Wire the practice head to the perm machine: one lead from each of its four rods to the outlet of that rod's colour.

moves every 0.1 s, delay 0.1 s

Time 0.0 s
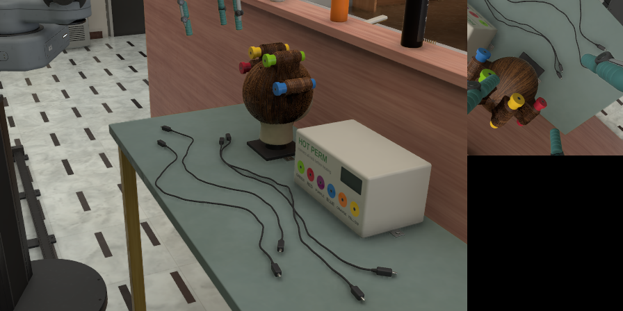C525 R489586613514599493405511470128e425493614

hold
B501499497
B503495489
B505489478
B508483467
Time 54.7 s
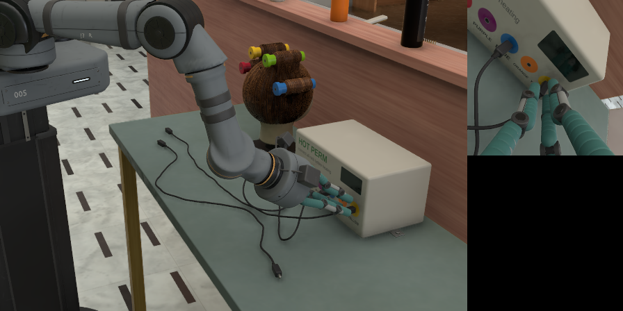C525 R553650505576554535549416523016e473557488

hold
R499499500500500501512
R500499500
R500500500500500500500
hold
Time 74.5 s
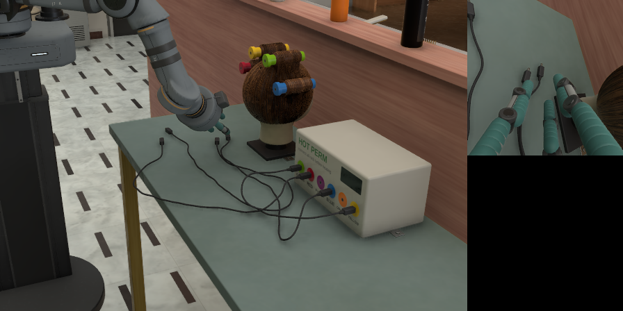C525 R491652615524555580517417553037e444559564

R502512508501495499500
R501506503
R501501501
hold
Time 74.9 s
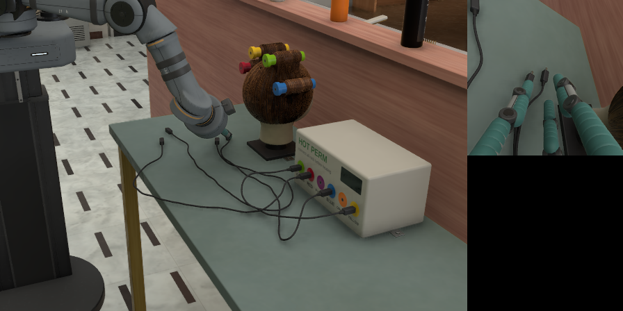C525 R492654616522555581515416553037e445565565

hold
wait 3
R500500499
hold
hold
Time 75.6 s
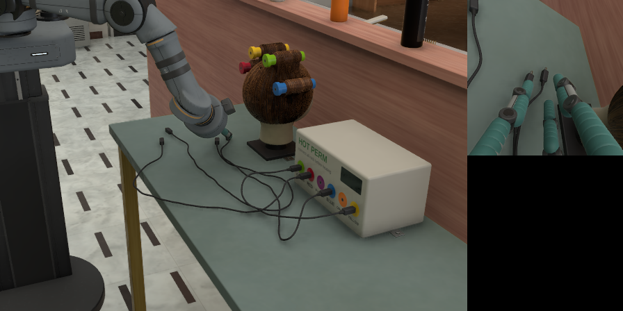C525 R492654616523555581515416553037e445564565

hold
R502503505500500500491
R504506511500501500500
R507510519500502500500
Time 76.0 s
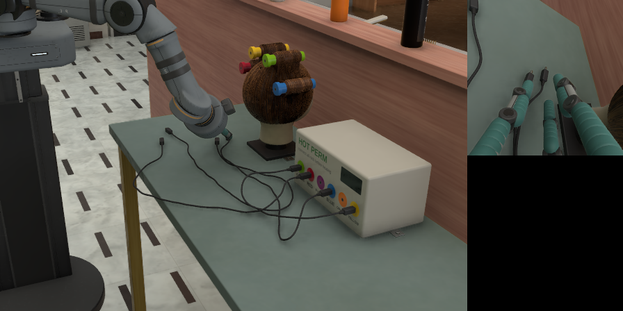C525 R493655618523555581515416552029e446565567

R509512524500502500500
R508513524500502500500
R507512519
R503510514
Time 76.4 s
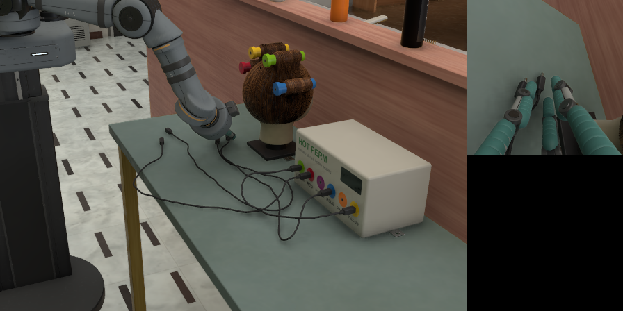C525 R496661627525554580516416552026e448570574

R503507508500501499472
R500505504
R499504501500500500500
hold
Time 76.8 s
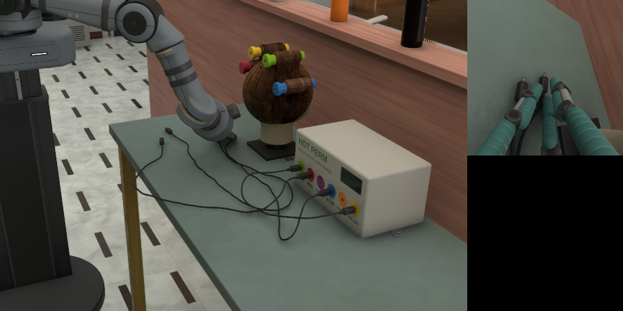C525 R497663630526554580516416552014e448572575

hold
hold
R499502501
hold
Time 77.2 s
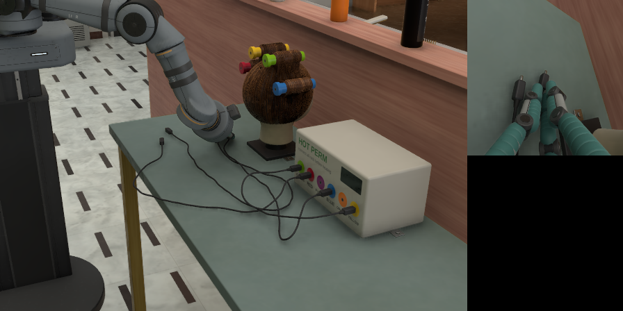C525 R497662629526554580516416552007e448572575

hold
hold
hold
hold
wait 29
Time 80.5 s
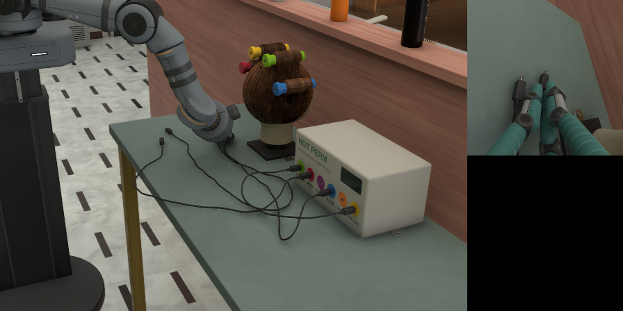C525 R497663630526554580516416552007e448572575

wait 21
R499501501500500500524
R499500501
R500499500
R501497500
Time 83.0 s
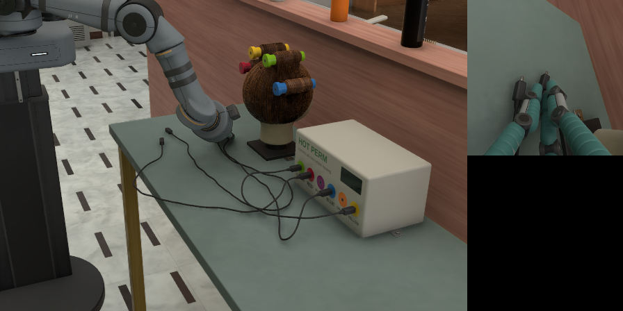C525 R496662630526554580516416551020e448572575

R502497500
R502498499
hold
R501499500
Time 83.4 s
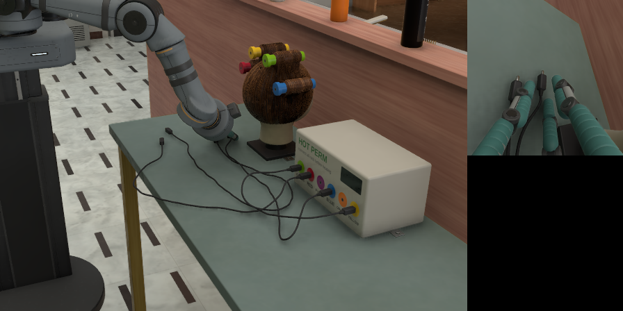C525 R497661629526554580516416552031e448571575

hold
hold
R499500504501500499503
R498499508501501497500
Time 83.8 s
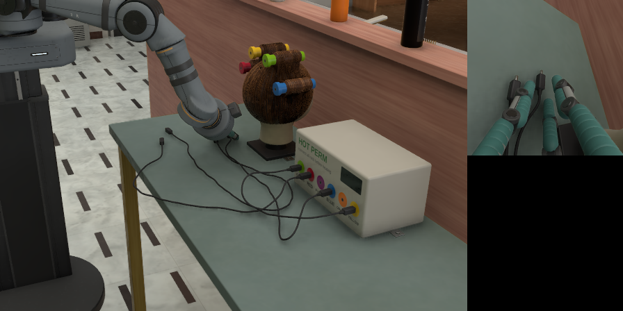C525 R497661630526554580516416551031e448571576

R498500511502501496500
R499500511502501496500
R500502508
R501502505500501499466
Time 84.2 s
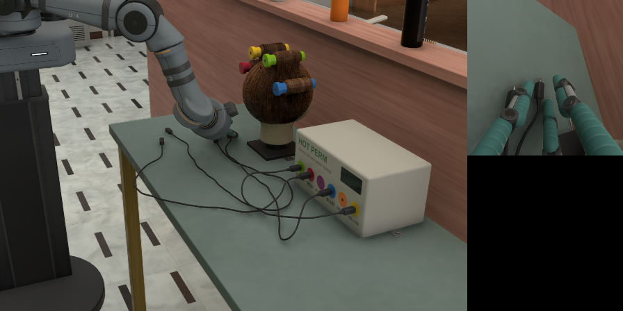C525 R497661634529550581512414549034e448572578

R501504504
R501506504
hold
R503504504
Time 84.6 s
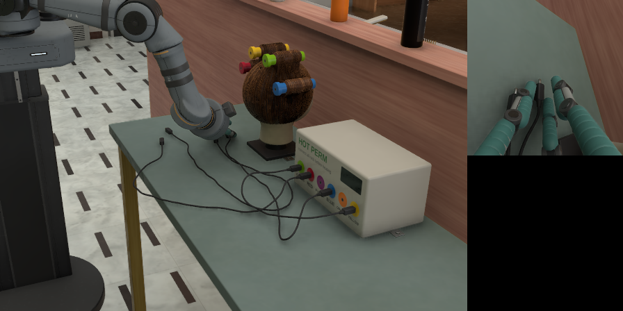C525 R496662635530550581512414549024e448573578

R501504503500500500500
hold
hold
hold
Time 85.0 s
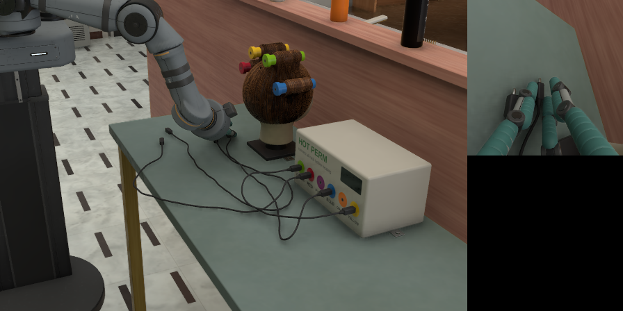C525 R497662635530550581512414549022e448573578

hold
hold
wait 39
R499501501
R498497500
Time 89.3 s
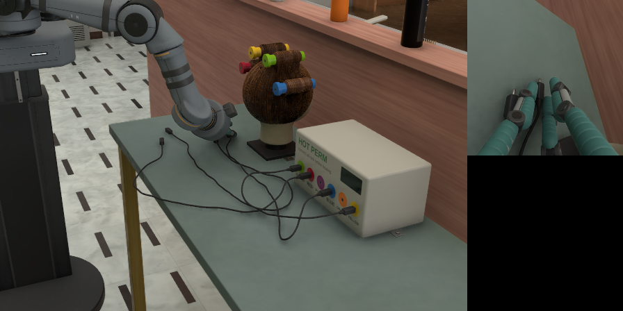C525 R497662635530550581512414549019e448573578

R494491496e494490495
R492484491e493484491
R491484490
R493489493
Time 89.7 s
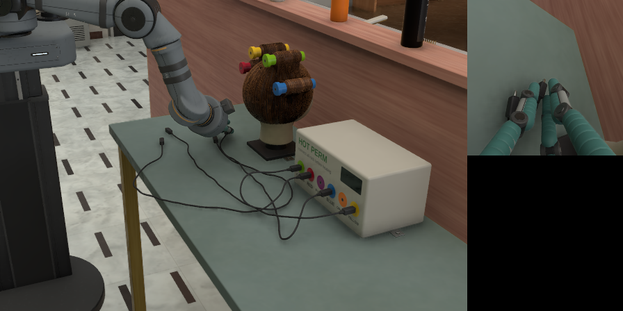C525 R494657633530550581512414549017e446567576

R497495497
R499498499
hold
hold
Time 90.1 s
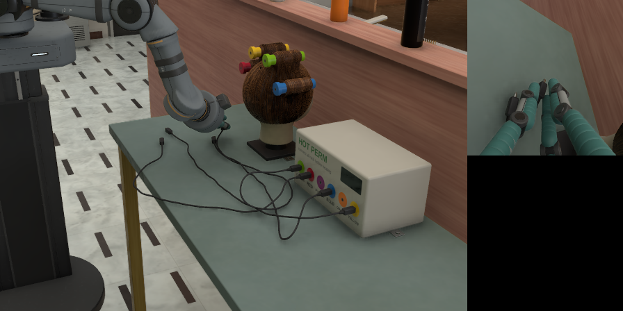C525 R493655631530550581512414549017e446565575

hold
hold
hold
hold
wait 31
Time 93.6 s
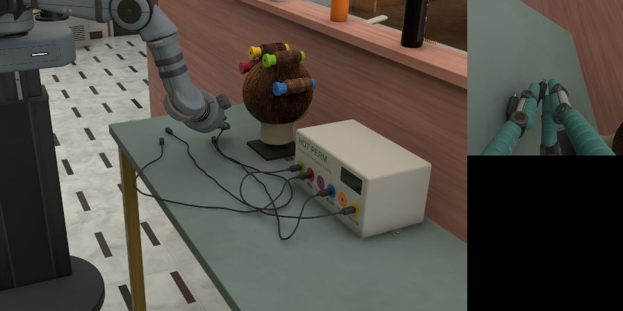C525 R493655631530550581512414549017e446565575

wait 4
R500494499500502500500
R500486497500504500500
R499476493500507500500
R499469488500511501500
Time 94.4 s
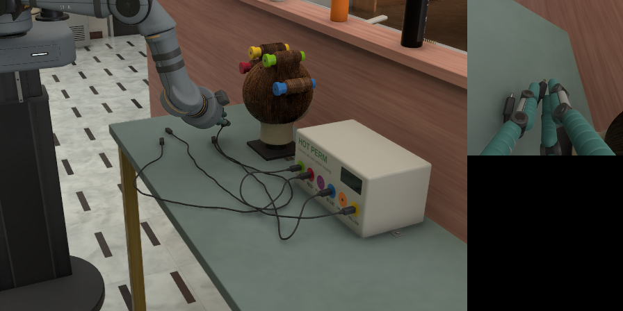C525 R493650630535550579515414548017e444558574

R499465482501514501500
R498465476501515501500
R498468471501516501500
R499471468501516501500
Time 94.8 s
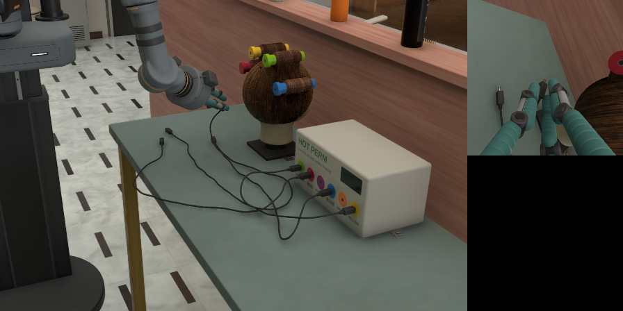C525 R492635620552551569527414543017e436541571

R501472465501517501500
R503474463500517501500
R506476462500517501500
R509478463501516501500
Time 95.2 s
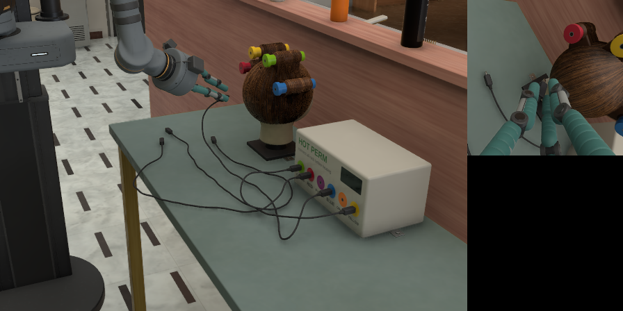C525 R492623604567552554539414534017e427529567

R512481464501516501500
R516483465500516501500
R521484467500516501500
R525485471500516501500
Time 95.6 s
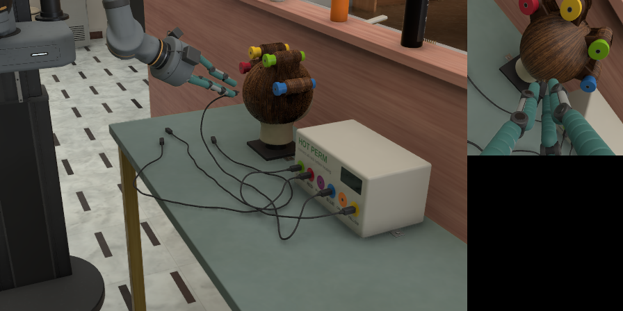C525 R499615588577552537547415523017e422522565

R528488478500515501500
R528491485500513501500
R524494493500509500500
R516498498499505500500
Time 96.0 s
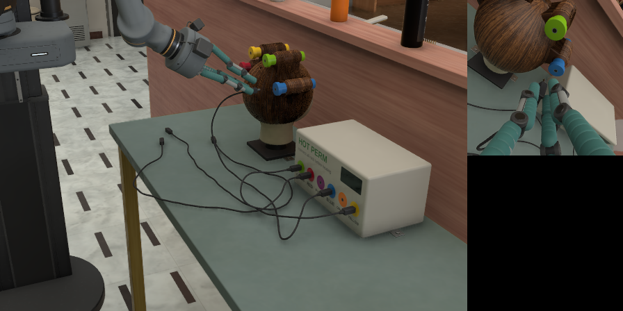C525 R511611581582553522552415513017e423520568

R508499500
R502499500500501500500
hold
R500500501
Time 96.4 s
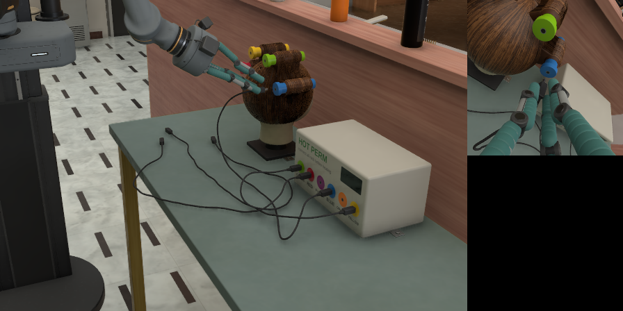C525 R512611581582553521552416513017e424520570

hold
hold
hold
hold
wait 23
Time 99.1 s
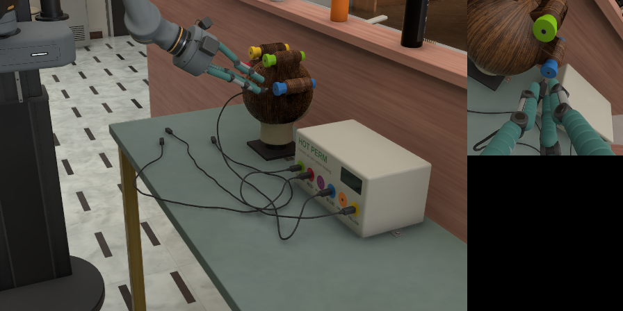C525 R512611581582554521552416513017e424520570

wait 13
R503501500500499499500
R507502501
R510502502500499499500
R511502503500499499500
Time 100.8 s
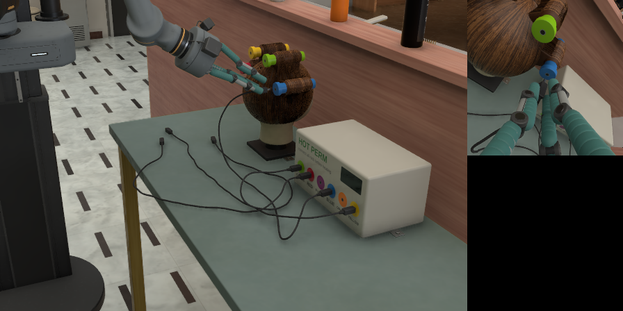C525 R514612582582553522551415514017e426521570

R510501504500499499500
R509499505
R510498506500499498500
R512498509
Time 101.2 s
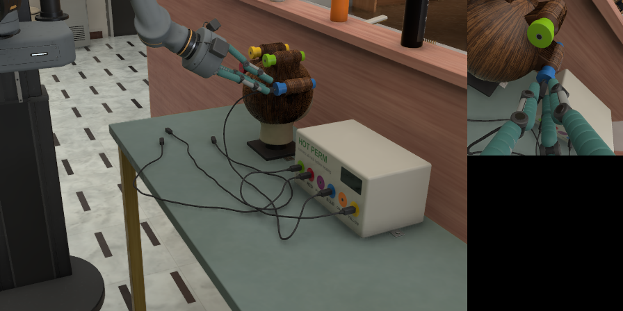C525 R518612583582552523550414514016e428523570

R511498509501499497500
R510497508
R511497509
hold
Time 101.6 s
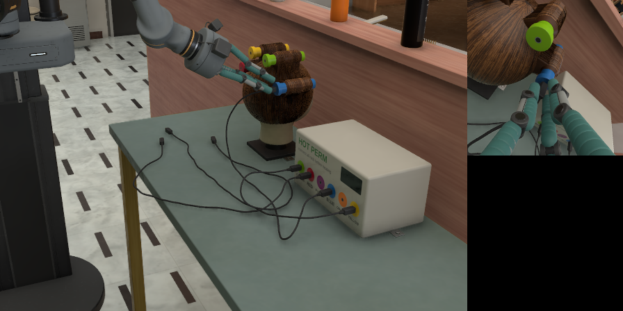C525 R519612583583552523550414514016e429524571

hold
R511497509500498497500
hold
R509497508500499498500
R505499503500500499500
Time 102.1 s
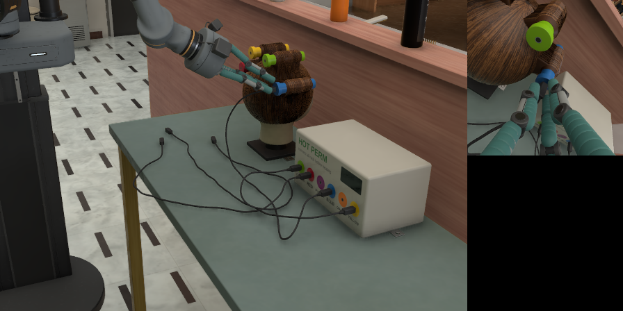C525 R519612583582552523550414514016e429523571

R501500500500501500500
R499500499
R498500499
hold
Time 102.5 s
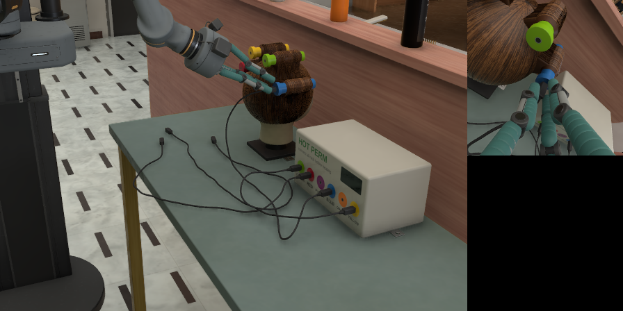C525 R519612583583552523550414514016e428523571

hold
hold
R500500499500500500514
R501500499
hold
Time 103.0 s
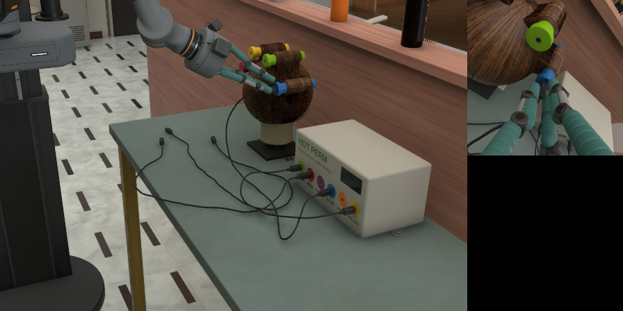C525 R519612583583551523549414514025e428523570

hold
hold
hold
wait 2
R494498500500499500500
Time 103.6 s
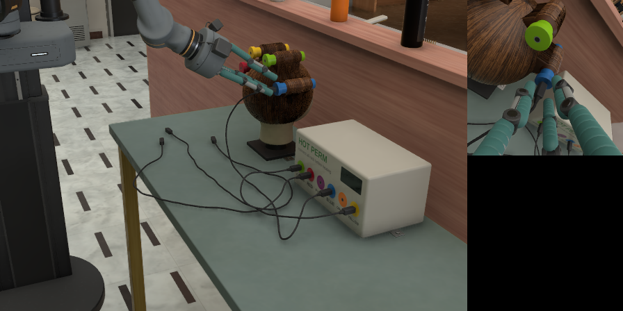C525 R519612583583551523550414514030e428523570

R487496500500497500500
R478495502500493500500
R471497506500489501500
R469502510500486501500
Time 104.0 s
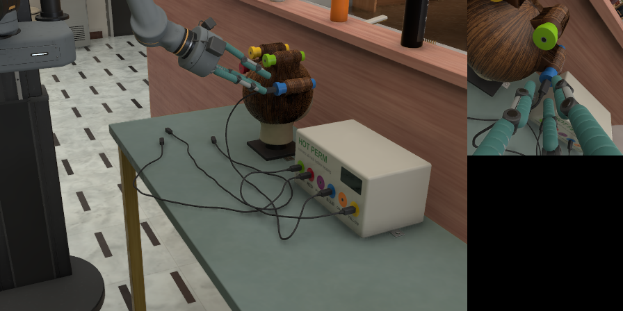C525 R512610584581552528548414518030e424520567

R470507514500484500500
R472511517500483500500
R473515519500482501500
R475517521500482501500
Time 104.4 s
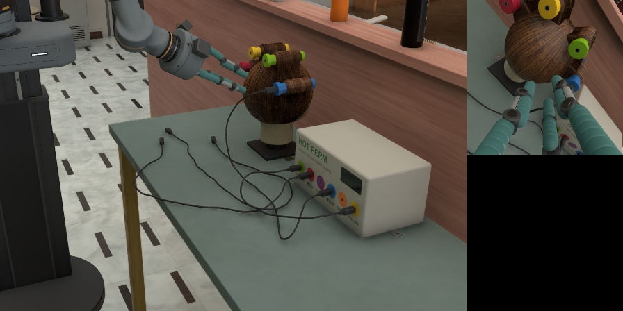C525 R499613590572552546543415529030e423522562

R477519522500483501500
R478521522500483500500
R480521521500483500500
R482522520500484501500
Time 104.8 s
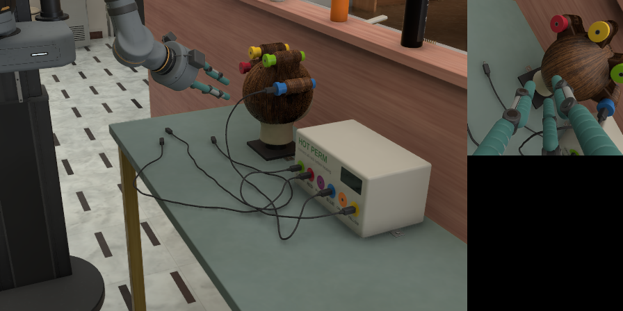C525 R490622600558553562535415539030e427530559

R483523521500483501500
R485525522499483501500
R487526521499483500500
R488527521499483500500
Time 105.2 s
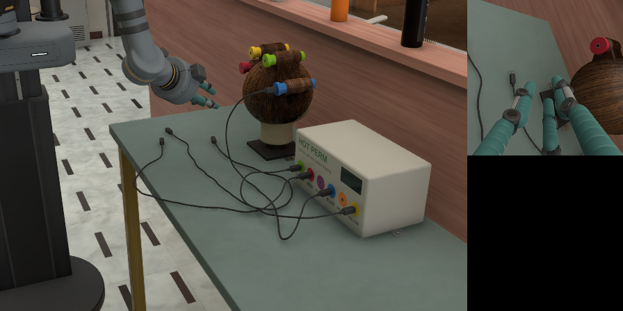C525 R483632609540553575525416547030e434540560

R490527520500484501500
R495528519500484501500
R498529517499484500500
R503528514499485500500
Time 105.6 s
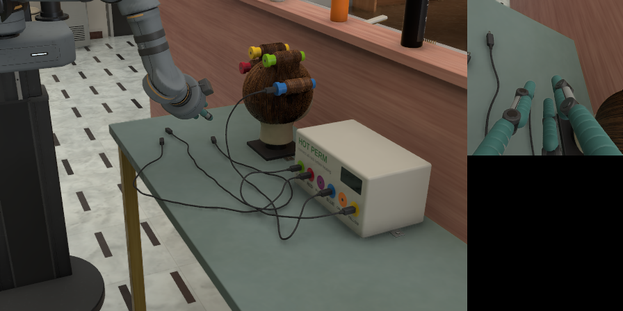C525 R479646618517554583511416553030e442554564

R507526510499488500500
R508520506499492500500
R507513503499496500500
R504506501500498500500
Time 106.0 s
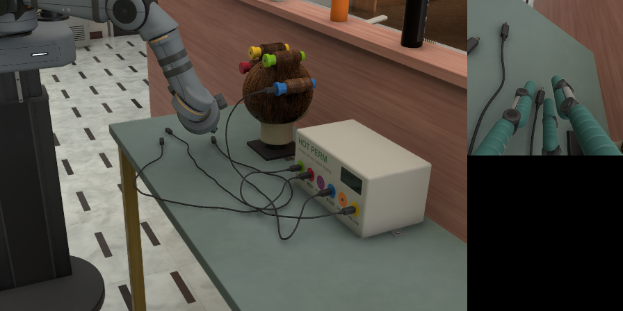C525 R482654621505554584504416554030e446566568

hold
hold
hold
R503502501
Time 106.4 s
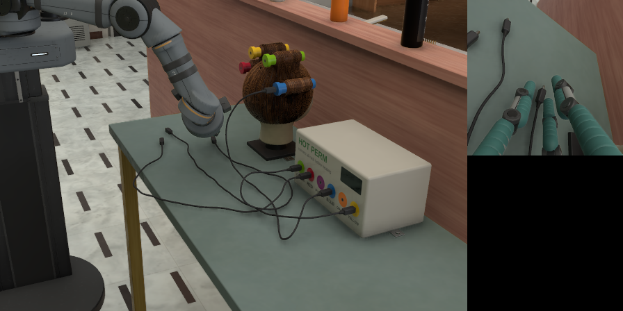C525 R483655622504554584503416554030e447567568

R506504502499500499500
R508508504
R509510505
R507511505
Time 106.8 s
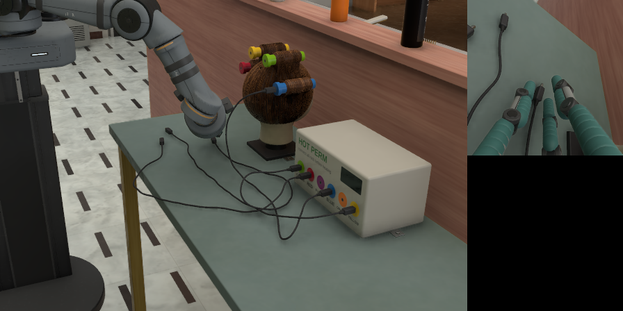C525 R486658623504555584503416555030e448571570

R504510504
R501508502
R500506501500500499470
R500504501
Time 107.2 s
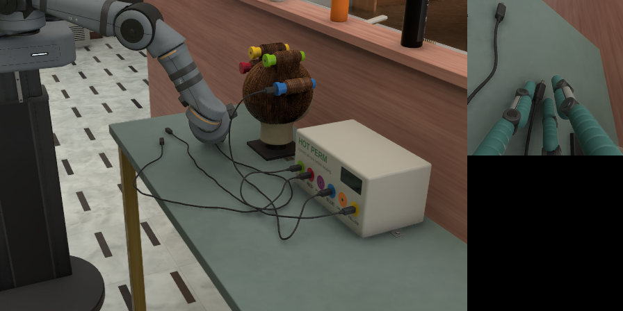C525 R487662624504555584502416555030e448576571

R500504501
hold
R501502501
hold
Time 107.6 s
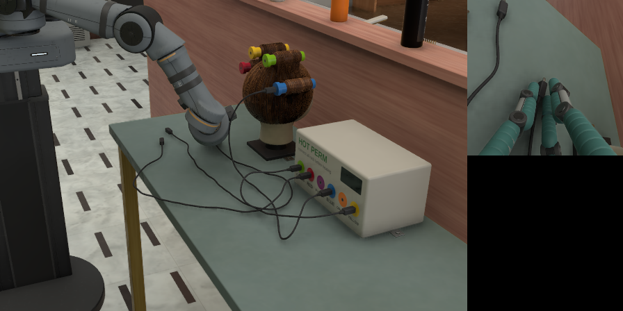C525 R486662624504554584502416554018e448576571

hold
hold
hold
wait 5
R498497501499502500500
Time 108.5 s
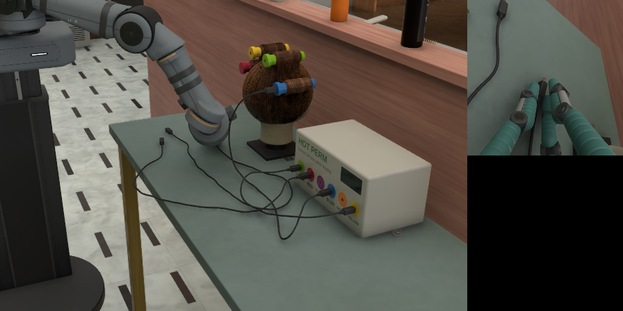C525 R486662624504554584502416554018e448576571

R495490500499505500500
R491481498500508500500e491469492
R488473495501511500500
R488469493501514500500
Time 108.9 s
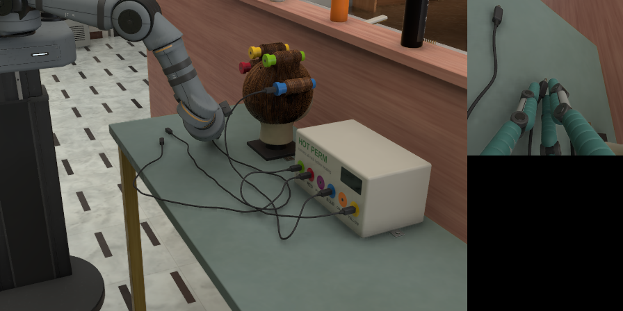C525 R484657624513555582507417555017e444563569

R491468491501516501500
R494468489501517501500
R497467487501517500500
R500468485501516500500
